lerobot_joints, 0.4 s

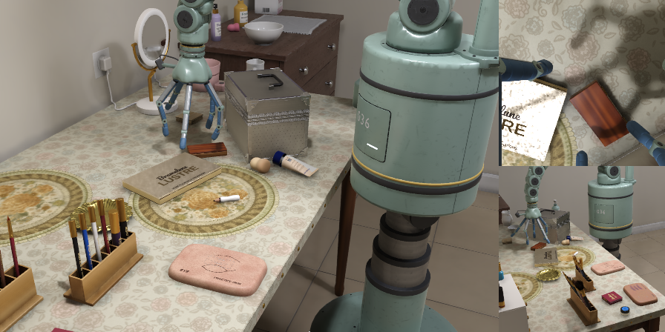R joints 45 21 -5 19 10 12 143, 446 -329 71, 6 -1 -100, -99 11 -6, 113, tips 0 -63 192, 132 -43 171, 37 51 192, -37 51 192, -132 -43 171. Torso joints 207. Camera 782 927 623, -33 -83 -45, -93 36 1
{"j1.pos": 45.1, "j2.pos": 21.5, "j3.pos": -5.2, "j4.pos": 18.9, "j5.pos": 10.2, "j6.pos": 12.4, "j7.pos": 142.9, "grip.pos": 62, "thumb_x.pos": 0.0, "thumb_y.pos": -63.0, "thumb_z.pos": 191.8, "index_x.pos": 131.9, "index_y.pos": -42.9, "index_z.pos": 171.4, "middle_x.pos": 36.8, "middle_y.pos": 50.7, "middle_z.pos": 191.8, "ring_x.pos": -36.8, "ring_y.pos": 50.7, "ring_z.pos": 191.8, "little_x.pos": -131.9, "little_y.pos": -42.9, "little_z.pos": 171.4, "t1.pos": 207.0}

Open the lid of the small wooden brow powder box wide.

{"j1.pos": 45.2, "j2.pos": 23.0, "j3.pos": -4.6, "j4.pos": 18.9, "j5.pos": 9.5, "j6.pos": 11.0, "j7.pos": 138.7, "grip.pos": 62, "thumb_x.pos": 0.0, "thumb_y.pos": -62.9, "thumb_z.pos": 191.8, "index_x.pos": 137.0, "index_y.pos": -44.9, "index_z.pos": 166.3, "middle_x.pos": 37.1, "middle_y.pos": 50.9, "middle_z.pos": 191.8, "ring_x.pos": -37.1, "ring_y.pos": 50.9, "ring_z.pos": 191.8, "little_x.pos": -137.1, "little_y.pos": -44.9, "little_z.pos": 166.3, "t1.pos": 207.0}
